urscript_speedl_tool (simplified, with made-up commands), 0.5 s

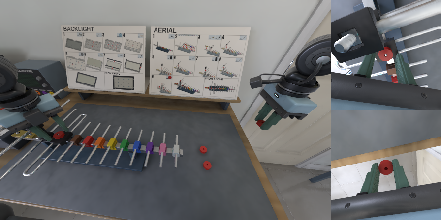R 325 275 247, 0 100 1, 11 -1 99, 26. L -368 304 227, 1 100 0, 63 -1 78, 38. Base. Camera 429, 0 67 75, 100 0 0

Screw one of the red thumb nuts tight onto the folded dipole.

right: speedl(in_tool([0.000, 0.000, 0.000, 0.00, 0.00, 0.00]), a=5)
right: rq_move(255)
left: speedl(in_tool([-0.182, 0.114, -0.069, 0.00, 0.00, 0.18]), a=5)
left: rq_move(167)
set_base([0.000, 0.000, 0.000])
